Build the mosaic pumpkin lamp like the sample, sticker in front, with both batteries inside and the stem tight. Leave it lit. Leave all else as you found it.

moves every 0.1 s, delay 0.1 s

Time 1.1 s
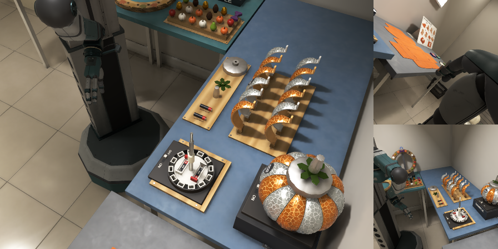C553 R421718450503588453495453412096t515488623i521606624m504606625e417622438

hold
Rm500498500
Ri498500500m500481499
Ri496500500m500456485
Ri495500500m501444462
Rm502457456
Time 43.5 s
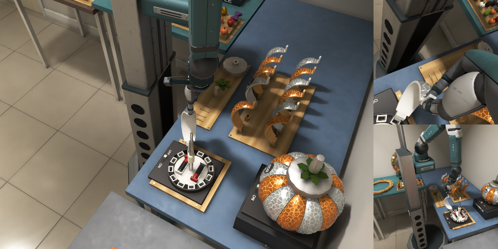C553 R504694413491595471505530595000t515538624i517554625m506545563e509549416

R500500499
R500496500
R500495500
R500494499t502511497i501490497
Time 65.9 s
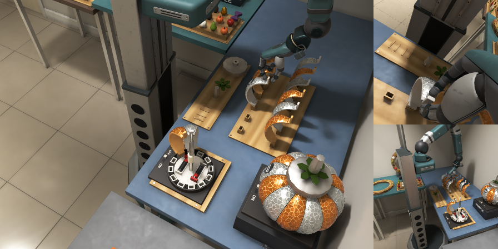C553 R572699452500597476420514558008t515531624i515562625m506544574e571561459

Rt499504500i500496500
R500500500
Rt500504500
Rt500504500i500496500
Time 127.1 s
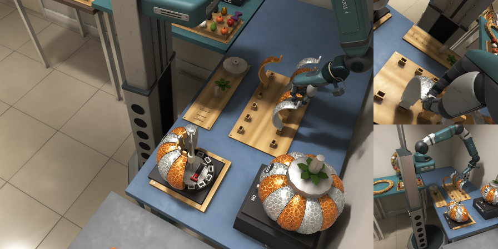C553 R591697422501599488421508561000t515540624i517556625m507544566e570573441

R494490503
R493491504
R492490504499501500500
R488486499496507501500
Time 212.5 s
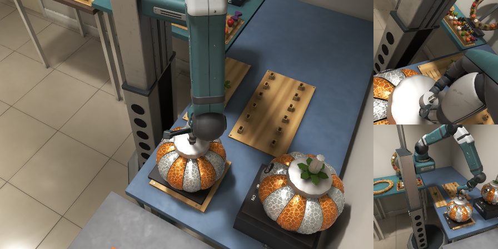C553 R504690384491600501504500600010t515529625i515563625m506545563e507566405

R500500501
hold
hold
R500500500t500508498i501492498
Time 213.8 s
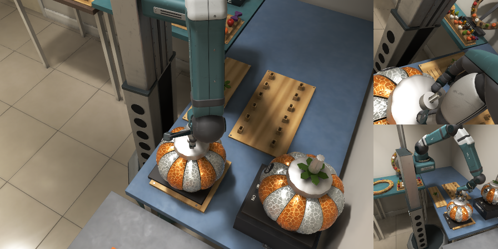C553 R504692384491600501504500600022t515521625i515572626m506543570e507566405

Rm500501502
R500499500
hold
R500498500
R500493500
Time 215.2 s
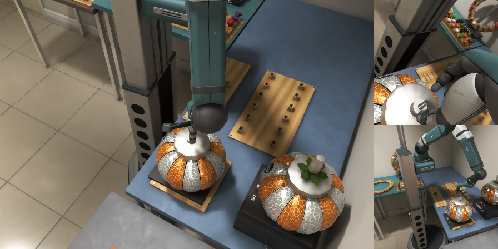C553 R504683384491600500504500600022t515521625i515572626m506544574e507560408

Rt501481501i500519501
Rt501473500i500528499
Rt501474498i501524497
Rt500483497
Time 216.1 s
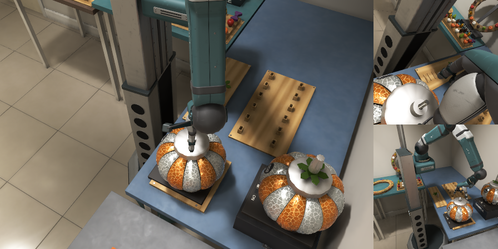C553 R504683384491600501504500600071t515488623i515603625m506544574e507560408

R522506534500492500500t500513500i500488498
R521514543501491500500t500510496i500491489
R516520548501491500500t500511490i501488482
R512523550500491500500t501513483i501489485
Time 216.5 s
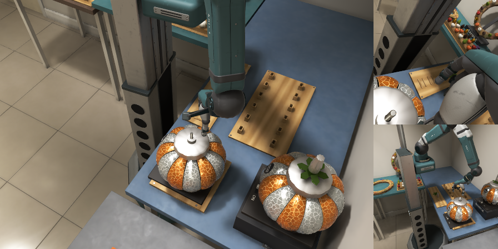C553 R513686398490600500492499600048t515503624i515587623m506544574e516557412

R510524551500490500500i501490492
R511524551501488500500t501510491i500497498
R512525549501486500500t499503497i500496500
R512526549501484500500t500503499
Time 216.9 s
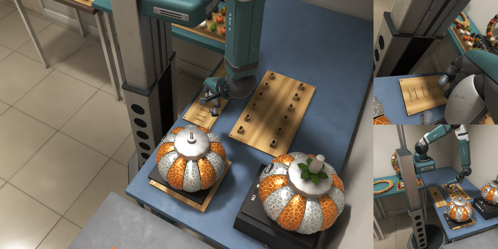C553 R519697420490599498476499597028t517516607i517574608m506544574e527559414

R512526549500481499500i500498499
R513526548500478499500t500504499i501496498m500500498
R513526548501474500500t500500499i500499499m500499500
R513527548501470500500t500503499i500497499m500500498
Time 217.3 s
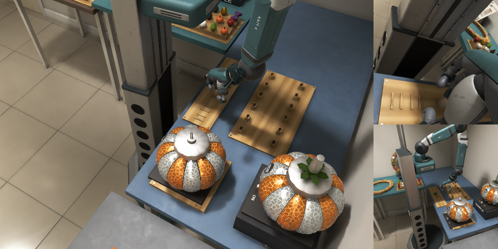C553 R526709442491599496449499586023t516520606i517571607m506544574e549569420

R513527549501465499500t500501500i499502501m500500501
R513526548500462499500t500501501
R513526548500460499500
R513526547501459500500i500501500
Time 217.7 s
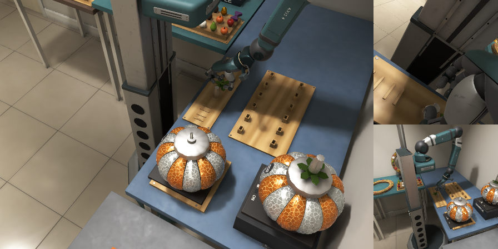C553 R532721464494599492413498549021t516522606i517571607m506544574e578583451

R513526544501463500500
R512526539501468499500
R508525526501479499500
R504522511501491500500
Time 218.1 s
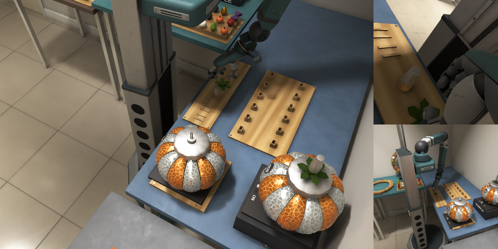C553 R537732484499599489400498494021t516522607i517572607m506544574e584595498

R503513501
hold
hold
hold
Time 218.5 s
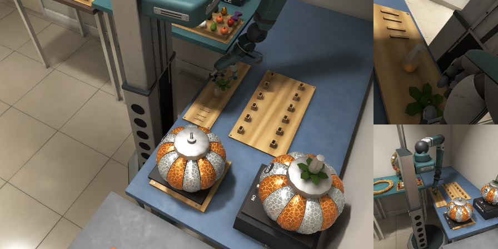C553 R539738486499599490401498486022t516522607i517572607m506544574e583601504

R500506501500499500500
R500512501
R500513501500499500500
R500511501
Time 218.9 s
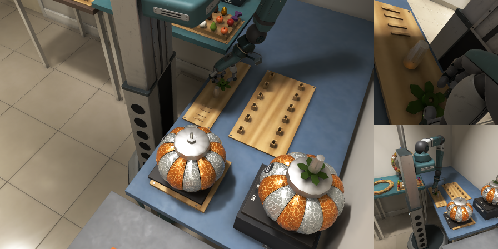C553 R539741487499599490401498486022t516522607i517572607m506544574e583603504

R500507500
hold
Rt501505500i501495500
R499501500500500500500
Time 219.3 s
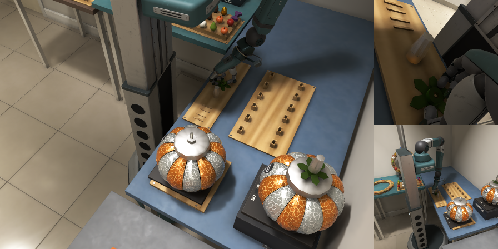C553 R539744487500600490401498485021t516522606i517572607m506544574e583606505

hold
Ri500495501
R500501499
Rt499496501i500495500
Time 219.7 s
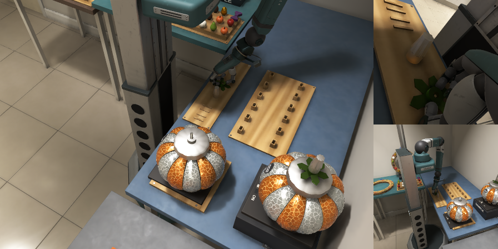C553 R539744487500600490401499485013t517527606i518567608m506544574e583606505

Rt500498500i500499499
Rt500501500i500498499m500500499
Rt500504499i500497498m500500497
Ri501496498
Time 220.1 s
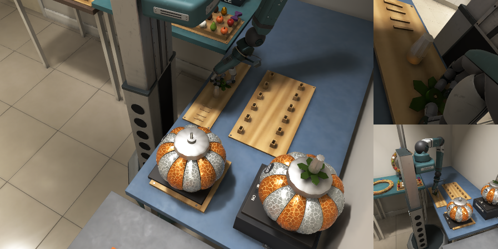C553 R538744487500600490401498485013t517526605i518564607m506544574e583606505

R500501500t501505499i501494498m500500497
Rm500500497
Rm500500497
Rm500500497
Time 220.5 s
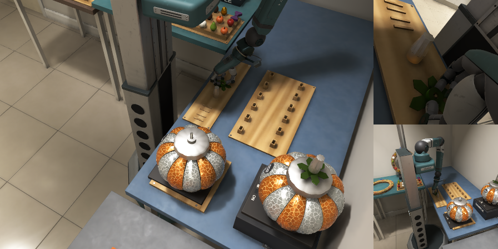C553 R539744487500600490401499485010t517529605i518563607m507544570e583606505

Rt500503499m500500497
R500495500
R500486500m500500497
R501476497500502500500
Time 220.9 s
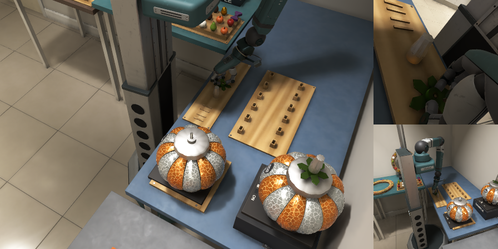C553 R539743487500600490401498485009t518530606i518563607m507544567e583605505

R501469492500506500500
R498467480500515501500m500501498
R491469465500526501500
R486471457500533500500
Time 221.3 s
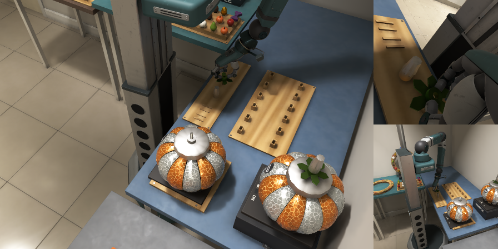C553 R539731483499600490400498496009t518530606i518563608m507544564e585593495

R484472455500537500500
R484472456499538500500
R485472457499538501500
R485472457499535501500
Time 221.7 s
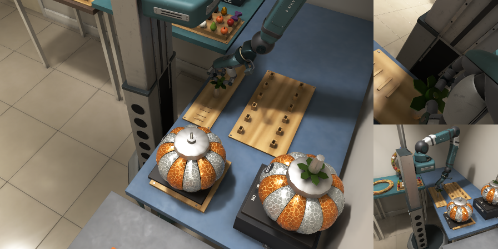C553 R532718463494600493413498549010t518530606i518563608m507545563e577580450

R485472456500533500500
R486472456499529501500
R486472456499526501500
R486472456500522501500
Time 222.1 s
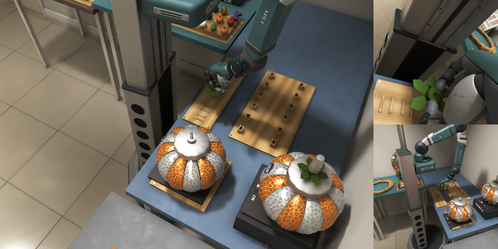C553 R524705444491600497448498585010t518530606i518563608m507545563e548565421

R487472456500519501500
R487472456499517501500
R487472455499514500500
R487474454500512500500
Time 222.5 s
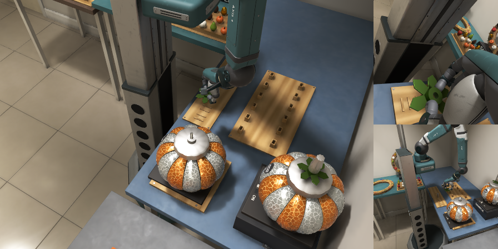C553 R517693424490600500476498597010t518530606i518563608m507545563e526555416

R486477453500511501500
R486482451499511501500
R487488450499509501500
R488494453500507500500
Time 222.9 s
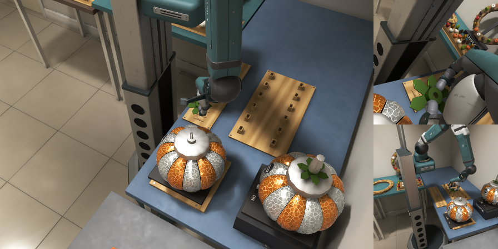C553 R510682403491600501494498600010t518530606i518563608m507545563e513552414

R490499460500505500500
R493505471500504500500
R497512485
R501513495
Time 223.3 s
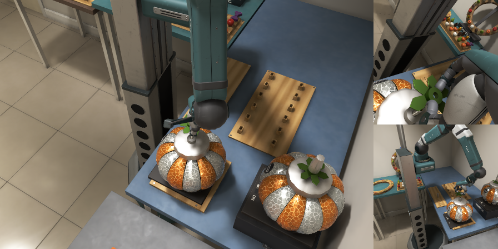C553 R504681386491600503503497600010t518530606i518563608m507545563e507559409

hold
R501501500499500500500
hold
hold
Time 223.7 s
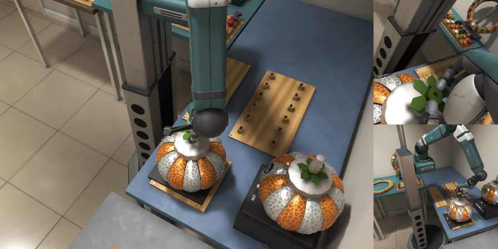C553 R504685384491600502504498600010t518530606i518563608m507545563e507562407

R501505500
R502510500
R501511500
R500511500
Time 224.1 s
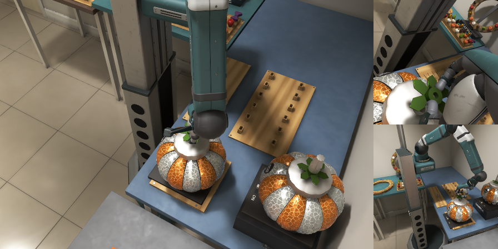C553 R505687384490600502503498600010t518530606i518563608m507545563e508564406

R500512500
R500512500500500500500
R500507500
R500502500
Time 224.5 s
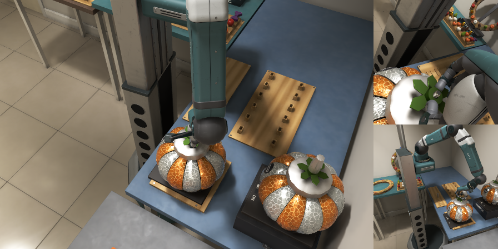C553 R505692384490600502503498600010t518530606i518563608m507545563e508568404

hold
hold
Rt500502499i501497499
Rt500500499i500499500
Rt500498500i500502500
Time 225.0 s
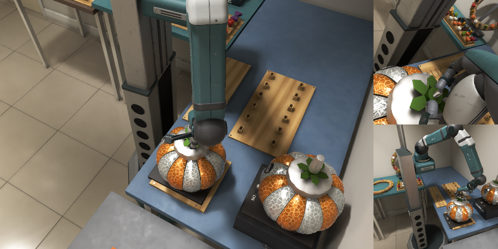C553 R505693384490600502503498600010t518530606i518563608m507545563e508568404

Rt499495501i499504499
Rt499493501i499507499m500499503
Rt499493501i499507500m500499506
Rt500497500i500504501
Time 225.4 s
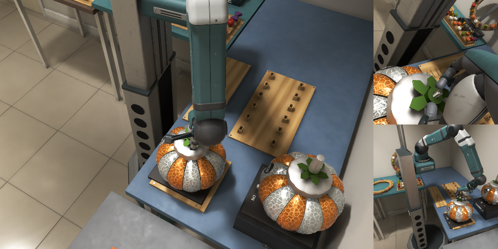C553 R505693384490600502503498600016t517525607i517568607m507545564e508568404

Rt500499499i500501500m500500506
Rm500500506
hold
R500499500
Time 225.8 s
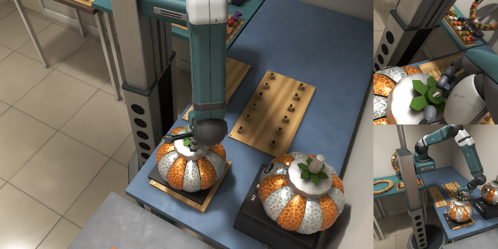C553 R505693384490600502503498600021t517522606i517571607m507544571e508568404

R500498500
R500493500
R500485500
R500482500
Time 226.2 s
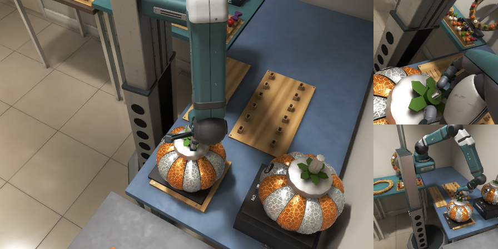C553 R505691384490600502503498600021t517522606i517571607m507544574e508567405

R500483500
R500488500
R501494500
hold
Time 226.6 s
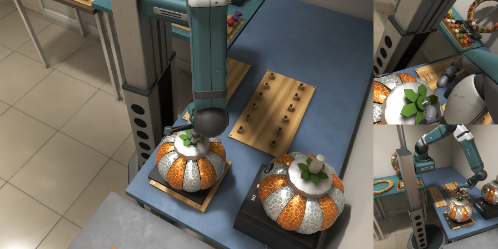C553 R505684384490600502503498600021t517522606i517571607m507544574e508562407

hold
hold
Rt500500502i499501503
Rt501495509i498508511
Rt501484517i498521517
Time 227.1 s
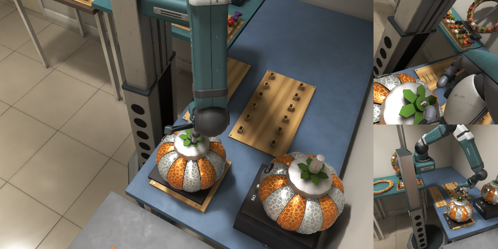C553 R505684384490599502503498600021t517522607i516572609m507544574e508562407

Rt501473516i499527513
Rt498471508i501522506
Rt499482501
Rt498492499i501506499
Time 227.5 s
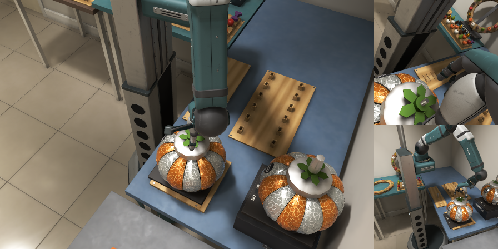C553 R505684384490599502503498600065t517494624i515602625m507544574e508562407

Rt499496499i500503499
hold
hold
R510493504500497500500t500516501i500489501
R520487510499494500500
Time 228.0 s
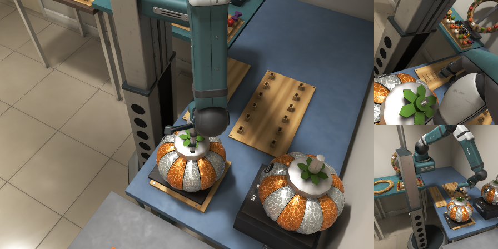C553 R505684384490599502503498600072t515488623i515605624m507544574e508562407

R527491523498491500500t500515501i500487501
R527500535498489499500t500511500i500487500
R519512543499490499500t499513500i499487500
R511522546501492500500t500513500i500488500
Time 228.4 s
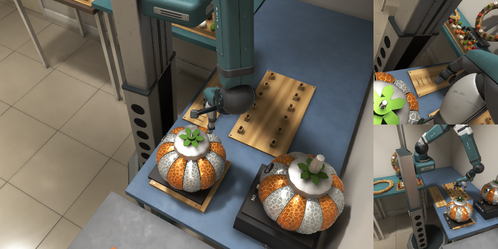C553 R517682396491600498488501599044t516507625i515587625m507544574e516555413

R507526547501492500500t500501500i500497500
R507527548500491500500t500503500i500495500m500500499
R507526549500489500500i500495500m500500501
R507525548501488500500
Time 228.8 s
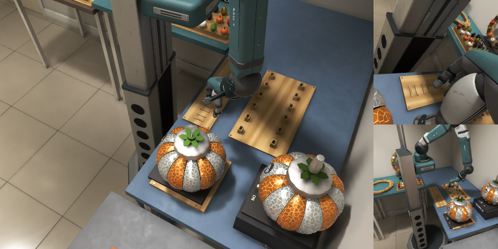C553 R521693417491600497475501597032t515514625i515579625m507544574e526556415

R507526548501486500500t500504500i500497500m500500501
R507526547500484499500i500497500
R508525548500480499500t501507499i501493499m500500497
R508525549501477500500t500502500i500498500m500500499
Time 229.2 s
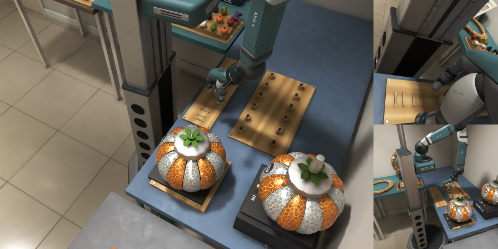C553 R525705439492600495453500588026t515518625i515574625m507544575e542563418

R508523550501472500500i500501500
R507521549500468499500t499498500m500500501
R506520547500465499500t500499500
R505520541501466500500
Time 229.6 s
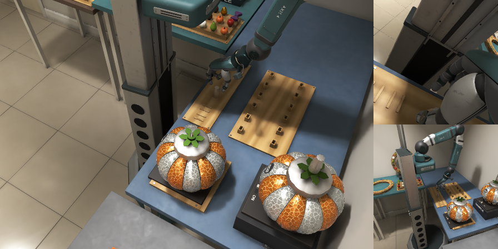C553 R529715460494599492419500559024t515520624i515573625m507544574e569575438

R503520526501476500500
R502519511501488499500
R501512502
R500504499
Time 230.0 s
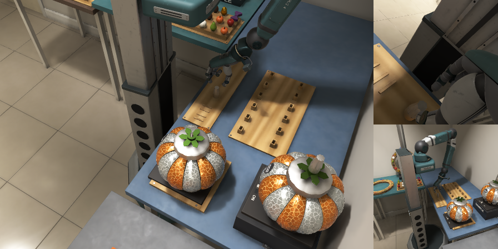C553 R531724471497600491405500532024t515520624i515574625m507544574e583586465

hold
hold
R500506501500499500500t500503500i500498500
R500513501t500507499i500494499m500500499
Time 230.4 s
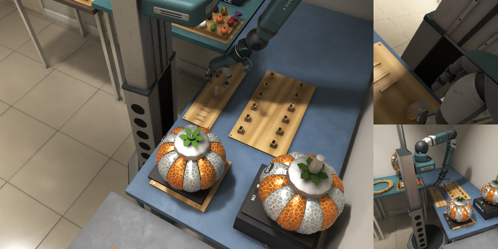C553 R531724471497600491405500532024t515520624i515574625m507544574e583587465

R500515501500499500500t500503500i500498500m500500501
R501514501t500507499i500494499m500500499
R500513500t500501500i500499500m500500501
R500512500t500505499i500494499m500500498
